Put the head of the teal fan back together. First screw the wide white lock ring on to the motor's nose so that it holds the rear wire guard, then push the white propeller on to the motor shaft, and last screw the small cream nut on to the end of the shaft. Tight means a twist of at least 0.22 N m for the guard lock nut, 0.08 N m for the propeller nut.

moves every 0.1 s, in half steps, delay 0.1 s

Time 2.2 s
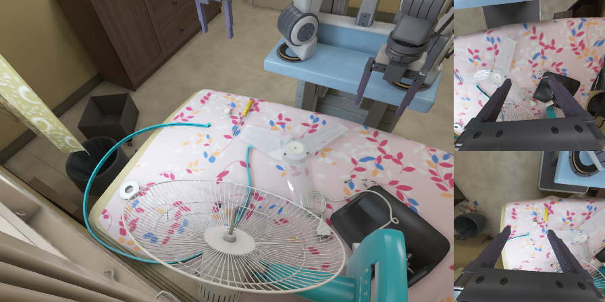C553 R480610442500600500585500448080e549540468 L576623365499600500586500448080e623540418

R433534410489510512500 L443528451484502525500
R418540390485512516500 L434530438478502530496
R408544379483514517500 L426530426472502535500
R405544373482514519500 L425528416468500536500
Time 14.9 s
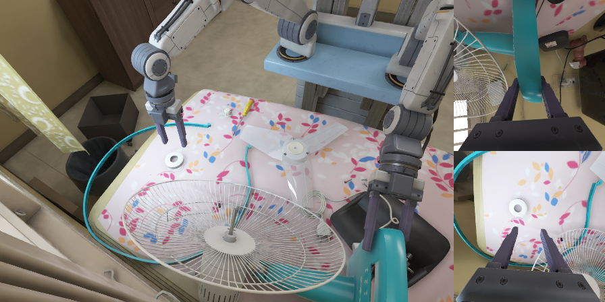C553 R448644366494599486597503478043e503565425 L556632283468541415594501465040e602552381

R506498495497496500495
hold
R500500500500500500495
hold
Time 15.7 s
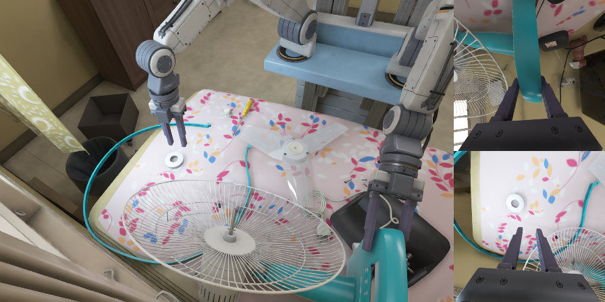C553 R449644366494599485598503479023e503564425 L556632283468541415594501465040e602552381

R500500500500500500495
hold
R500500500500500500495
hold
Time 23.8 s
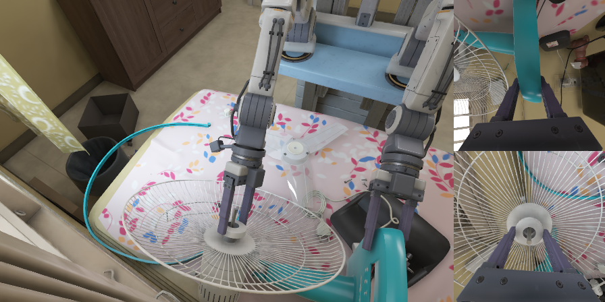C553 R487640300473569433558567546057e525568407 L555632284466540415593502463039e602552381

R495516486
R496510490
hold
hold
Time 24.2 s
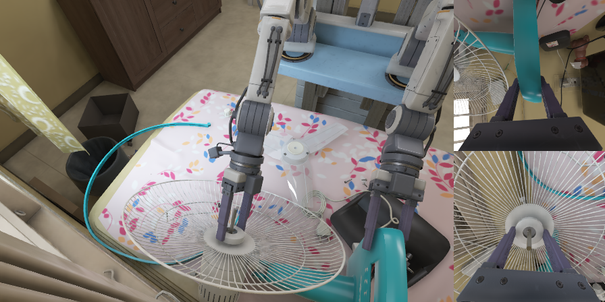C553 R486642299473570433558567547056e525570406 L555632284466540415593502463039e602552381

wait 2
R500504497488530471500
R500504497477562441500
R500504497468584419500
R500504497464592412500
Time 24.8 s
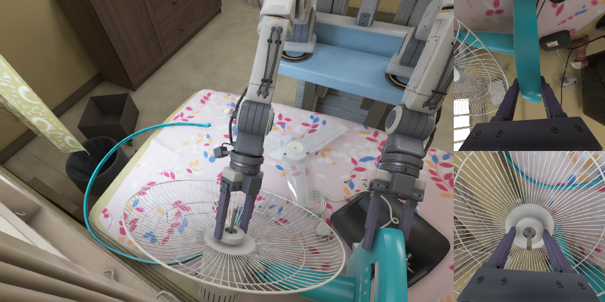C553 R486642299473570433583552520056e525570406 L555632284466540415593502463039e602552381

R500504497463592410500
R500504497464594409500
R500504497464594409500
R500504497464592409500
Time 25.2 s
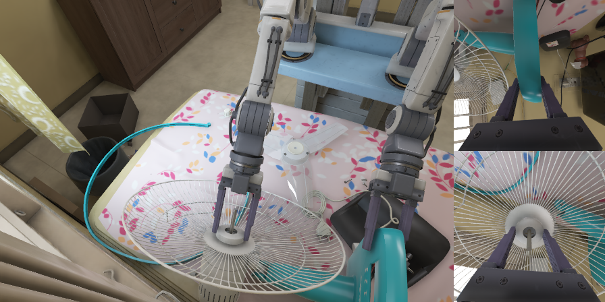C553 R485642299473569433593500463056e525570406 L555632284466540415593502463039e602552381

R502504496464592409500
R503504497464592409500
R503502497464592409500
R503502497463592410500
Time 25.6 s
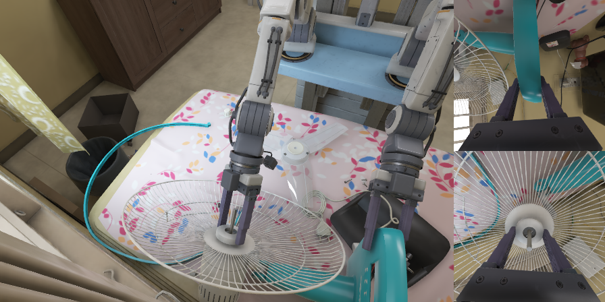C553 R485642299473570434547449428056e525570406 L555632284466540415593502463039e602552381

R503502497463592410500
R503502497461592409500
R502502496461592409500
R502502496461594409500
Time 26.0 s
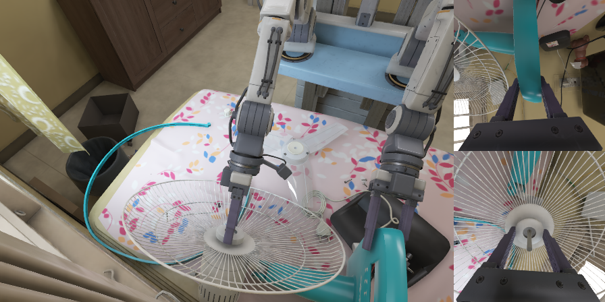C553 R485642299473570434472428436057e524570406 L555632284466540415593502463039e602552381

R502502496463594410500
R502500496463594410500
R502500496463592410500
R502500496464588414500
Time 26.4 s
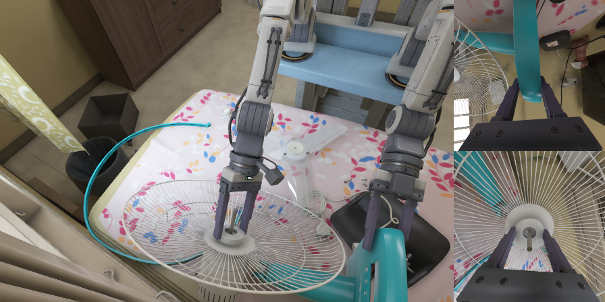C553 R485642299473570434415451483056e524570406 L555632284466540415593502463039e602552381

R502500496472562439500
R502500496485534468500
hold
hold
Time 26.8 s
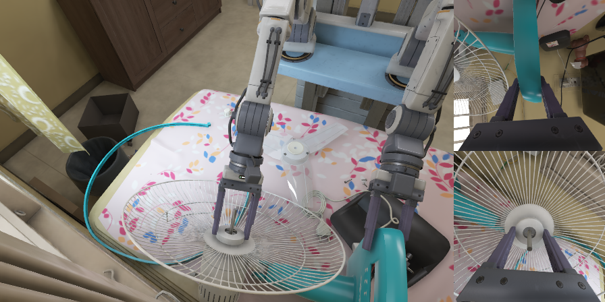C553 R485642299473570433404475512056e524570406 L555632284466540415593502463039e602552381

hold
R502500496499500499515
hold
hold
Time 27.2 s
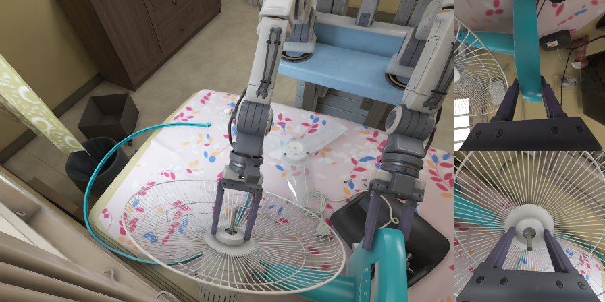C553 R486642298474569433404476513071e524571405 L555632284466540415593502463039e602552381

hold
R501500501502496506500
R501500501511470530500
R500500500522440558500
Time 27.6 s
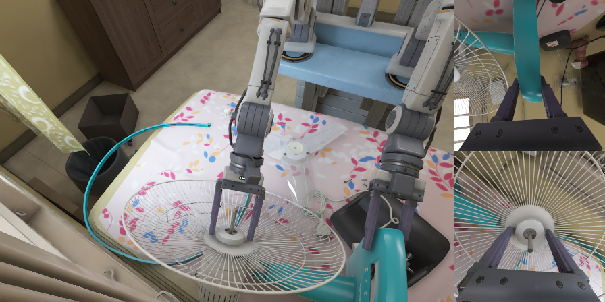C553 R486642298473569433405471508071e525571405 L555632284466540415593502463039e602552381

R499500501529420578500
R499500501533412585500
R500500500535410587500
R500498500535410587500
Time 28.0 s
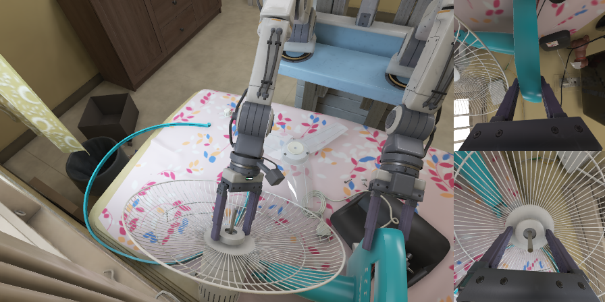C553 R486642298473569433438434457071e524570406 L555632284466540415593502463039e602552381

R500500500535410587500
R500500500536408588500
R500500500536408588500
R500500500535408587500
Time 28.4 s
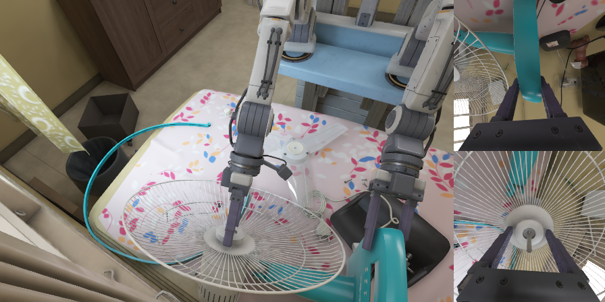C553 R486642298473570433508433427071e524571405 L555632284466540415593502463039e602552381

R499500501533410588500
R497500500533410588500
R500500500534408590500
R500500500536408588500
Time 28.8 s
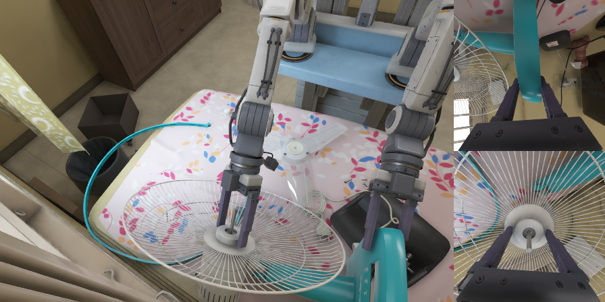C553 R486642298473569433574470439071e524570406 L555632284466540415593502463039e602552381

R500500500535410587500
R500500500535410587500
R500500500535410587500
R500500500534408590500
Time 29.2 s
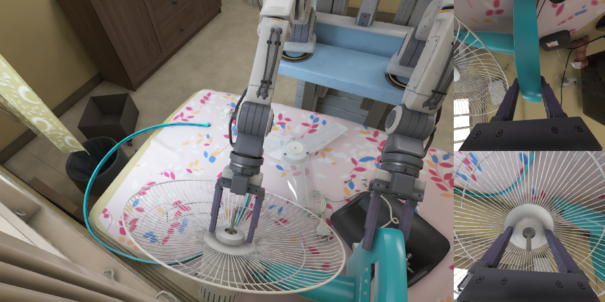C553 R486642298473569433596525487071e524570406 L555632284466540415593502463039e602552381

R500500500534408590500
R499500501533410588500
R497500500535410587500
R497500500535410587500
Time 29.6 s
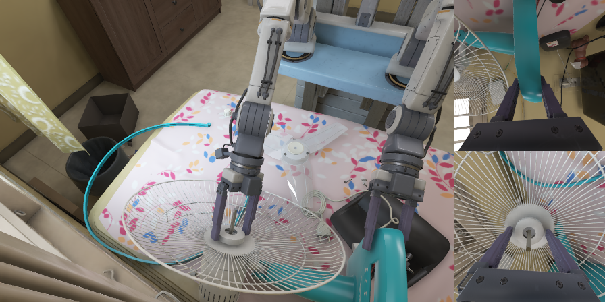C553 R486642299473569433562566543071e524570406 L555632284466540415593502463039e602552381

R499500499536410588500
R500500500534408590500
R500500500533408588500
R500500500535408587500
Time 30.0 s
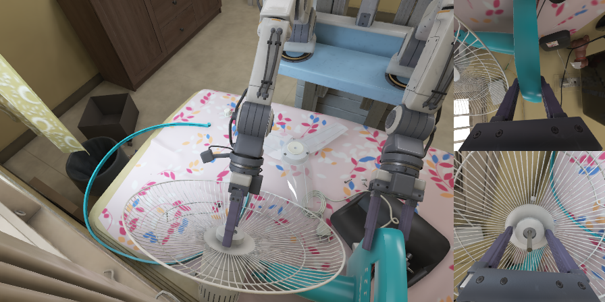C553 R485642298473569433492568573071e524571406 L555632284466540415593502463039e602552381

R500500500535410587500
R500500500532414584500
R500500500523440559500
R500500500512468532500
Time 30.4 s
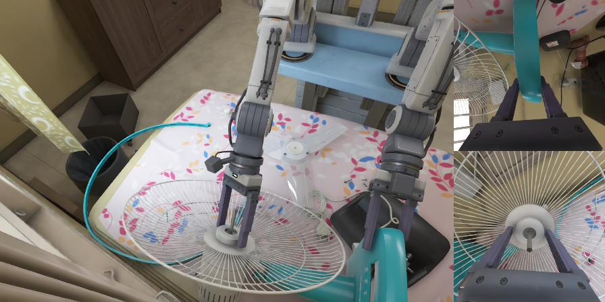C553 R485642298473569433431535564071e524571406 L555632284466540415593502463039e602552381

hold
R500500500501498501495
hold
R500500500499500499495
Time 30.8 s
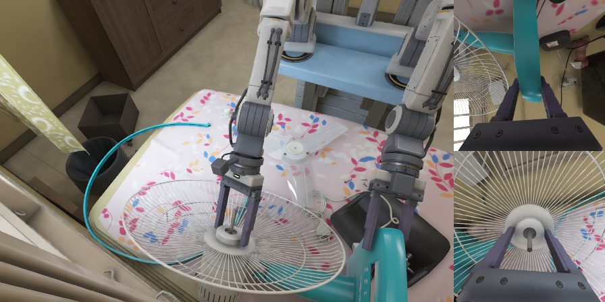C553 R485642298473569433427530561066e524571405 L555632284466540415593502463039e602552381

hold
R499500501500500500495
hold
R500498500500500500495
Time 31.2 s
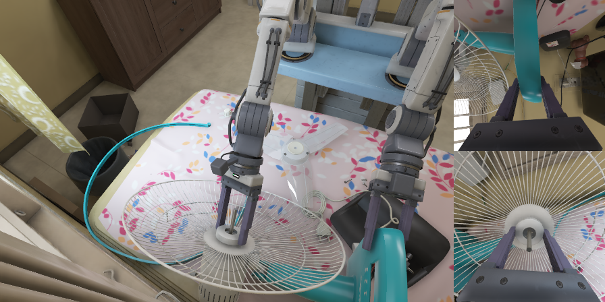C553 R485642299473569433427530561057e524571406 L555632284466540415593502463039e602552381

hold
R500500500498506494495
R500500500488530471500
R500500500476560443500
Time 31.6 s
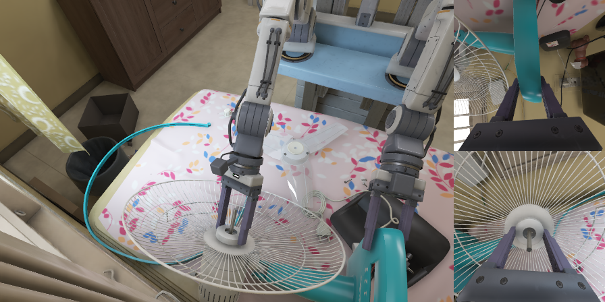C553 R485642299473569433431535564057e524571406 L555632284466540415593502463039e602552381

R500500500469580423500
R500500500467588415500
R500500500465590413500
R500500500464590412500
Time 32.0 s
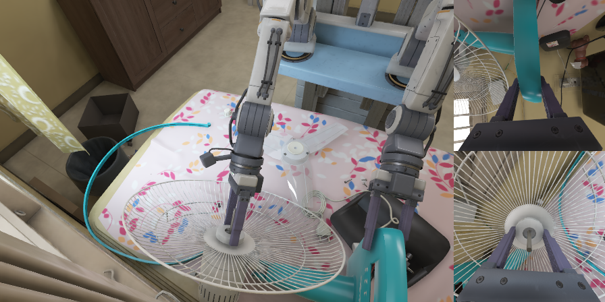C553 R485642298473569433493567573057e524571405 L555632284466540415593502463039e602552381

R500500500464590412500
R500498500464590412500
R500498500464592412500
R500498500464592412500
